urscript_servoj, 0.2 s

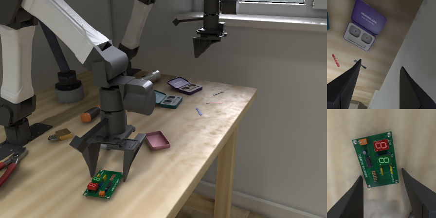R joints 0 15 114 51 95 -100, 387 -360 13, 1 -9 -100, -99 -16 1, 75. L joints 0 23 73 82 89 1, 397 296 132, 2 -2 -100, -3 100 -2, 75. Camera 733 -842 441, -36 83 -42, 92 39 -2
servoj([-0.0044, 0.2679, 1.9822, 0.8826, 1.6612, -1.7375]) # right
rq_move(0) # right
servoj([-0.0003, 0.4087, 1.2823, 1.4265, 1.5515, 0.0256]) # left
rq_move(0) # left

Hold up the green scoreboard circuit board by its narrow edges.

servoj([-0.0037, 0.2679, 1.9824, 0.8824, 1.6626, -1.7368]) # right
